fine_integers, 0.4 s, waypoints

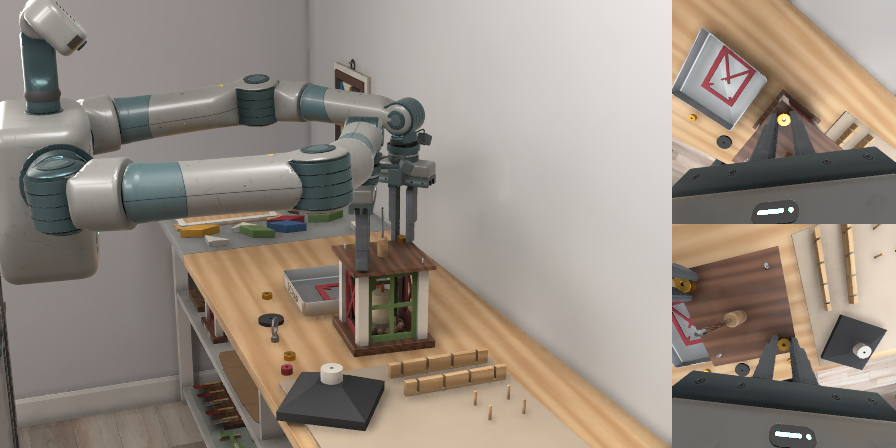R 641 -77 197, 0 0 -100, -35 -94 0, 23. L 769 50 199, 0 0 -100, 74 -67 0, 22. Base. Camera 89 -1940 918, 25 92 -31, 97 -26 -1
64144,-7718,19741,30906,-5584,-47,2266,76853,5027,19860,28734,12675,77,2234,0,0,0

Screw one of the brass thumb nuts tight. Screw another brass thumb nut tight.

64146,-7591,19799,24019,-20105,-40,47,76926,5063,19839,31292,-3335,120,0,-35,7,2
